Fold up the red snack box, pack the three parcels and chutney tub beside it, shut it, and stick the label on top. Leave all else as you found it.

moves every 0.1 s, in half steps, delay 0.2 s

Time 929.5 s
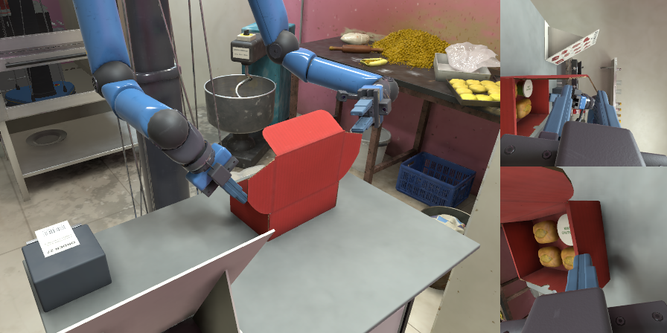C530 R494622428559579517436559450000e415575484 L558590459449501414484402508031e521570548

L529534477546522475483
L529534480546522475500
L531532481546520475500
L533532482546520475500
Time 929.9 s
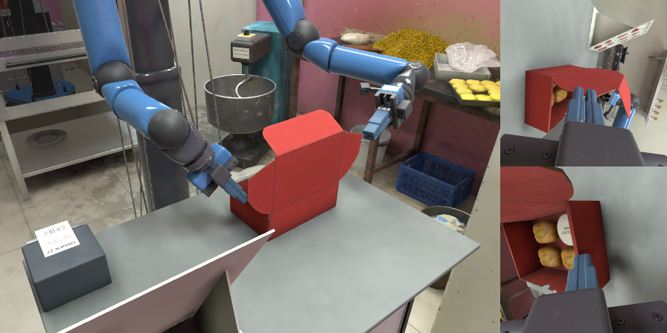C530 R494622428559579518436559450000e415575484 L565597455440537429467408479004e534561538

L527530481543518476500
L498522478527512485500
L467518477
L451516477501500498500
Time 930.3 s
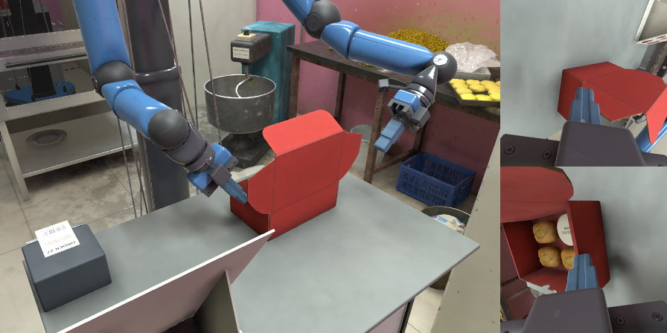C530 R494622428559579518436559450000e415575484 L572604451441569458446428457000e545546524

L451512477
L472508485
L492504493
hold
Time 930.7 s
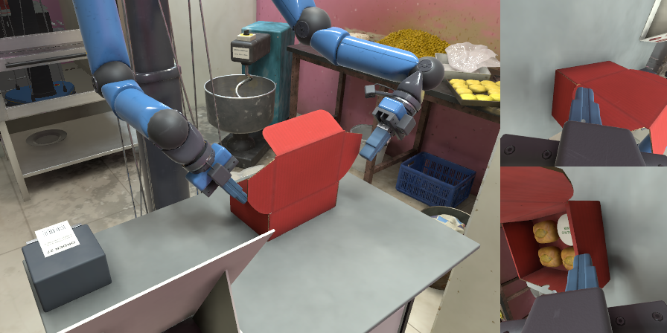C530 R494622428559579517436559450000e415575484 L562607447442571460444429456000e538550522

hold
L502502496
L498502499
L486504517495496497500
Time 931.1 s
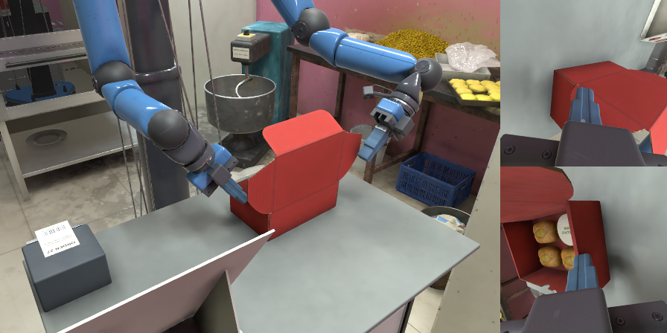C530 R494622428559579518436559450000e415575484 L561607447442571460445429456000e537551523

L473508536489494491500
L463510539483490486500
L456508530477488483500
L450506516474486477500
